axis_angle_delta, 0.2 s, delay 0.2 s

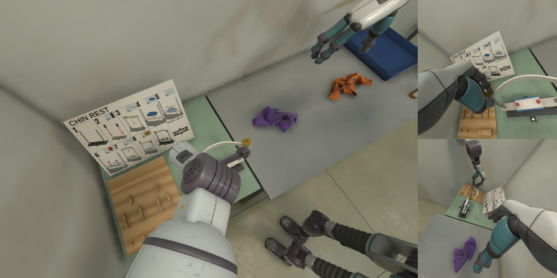R 514 -309 435, 0 0 -100, 59 81 0, 119, tips 21 -14 152, 30 130 154, 6 130 155. L 650 200 266, -6 1 -100, -100 6 6, 13, tips 27 -41 153, 34 -72 154, 7 -77 154. Base. Camera 501 276 837, 28 -29 -91, -75 -66 -2

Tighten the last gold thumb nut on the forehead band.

right position: -0.1 0.1 0.0; rotation: -0.90 0.40 0.16 0.1; thumb: 0.0 0.0 0.0; index: 0.0 0.0 0.0; middle: 0.0 0.0 0.0
left position: 0.1 0.3 0.1; rotation: -0.04 0.01 -1.00 12.1; gripper: 0.0; thumb: -1.5 -2.6 -1.1; index: -0.3 1.1 -0.4; middle: 0.1 1.2 -0.6
base: 0.0 0.0 0.0
